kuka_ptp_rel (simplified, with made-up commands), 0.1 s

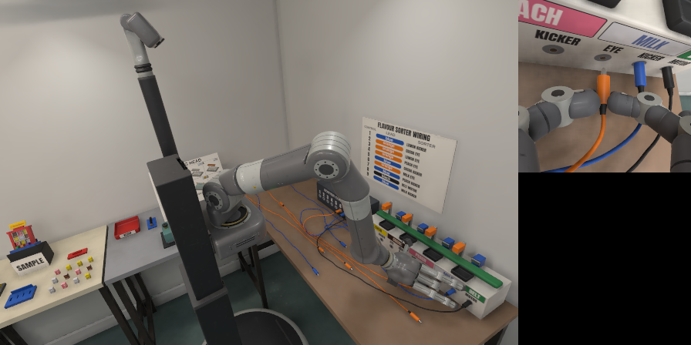R joints 57 61 16 112 10 -48 48, 577 -428 42, 64 -45 -62, -16 -87 47, 5, tips 0 -16 158, 30 98 176, 0 12 160, -30 94 177. Torso joints 844. Base. Camera -148 -779 882, 36 82 -45, 88 -46 -14

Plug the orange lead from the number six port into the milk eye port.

PTP_REL {A1 -0.11, A2 -0.04, A3 0.02, A4 -0.28, A5 0.04, A6 0.35, A7 -0.12}
GRIP(0.3)
